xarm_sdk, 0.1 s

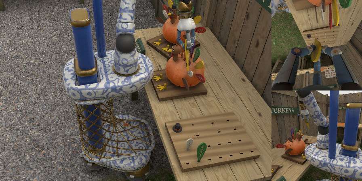R 348 -158 394, 5 -34 -94, 77 -59 26, 2, tips 0 -11 146, 6 6 144, -5 6 144. Base. Camera -174 -1303 1230, 16 72 -68, 98 -21 0
arm.set_servo_cartesian([347.8, -158.4, 393.6, 164.7, 13.5, 49.0])
arm.set_gripper_position(11)
arm.move_thumb(0.0, -10.8, 146.0)
arm.move_index(5.8, 5.7, 143.8)
arm.move_middle(-5.3, 5.6, 143.5)
base.move(0.0, 0.0, 0.0)

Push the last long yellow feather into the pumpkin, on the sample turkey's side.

arm.set_servo_cartesian([362.2, -106.6, 401.6, 165.7, 17.2, 55.3])
arm.set_gripper_position(16)
arm.move_thumb(0.0, 5.9, 136.1)
arm.move_index(-10.1, -5.5, 131.8)
arm.move_middle(9.1, -4.9, 131.7)
base.move(0.1, 0.0, 0.0)
